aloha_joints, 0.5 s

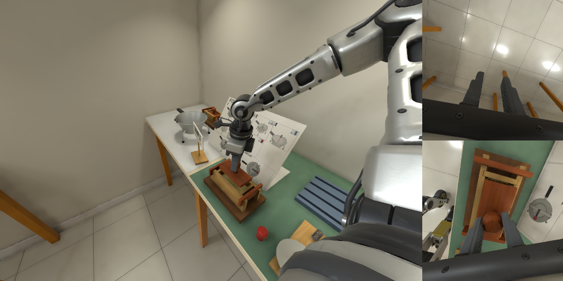R joints -30 133 10 117 -64 52 3, 375 -321 155, 0 0 -100, 52 -85 0, 31. L joints 108 71 -82 96 99 -114 34, 400 400 316, 0 0 -100, -13 99 0, 30. Torso joints 474. Base. Head -33 34. Camera 114 -48 504, 70 -45 -56, -54 -84 0
[1.881, 1.246, -1.427, 1.667, 1.721, -1.997, 0.596, 0.27, -0.529, 2.324, 0.178, 2.049, -1.117, 0.907, 0.046, 0.28, 0.474, 0.000, 0.000, 0.000, -0.574, 0.594]

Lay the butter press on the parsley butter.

[1.881, 1.247, -1.427, 1.668, 1.722, -1.997, 0.597, 0.27, -0.609, 2.310, 0.196, 2.051, -1.199, 0.860, 0.093, 0.00, 0.474, 0.000, 0.000, 0.000, -0.573, 0.594]
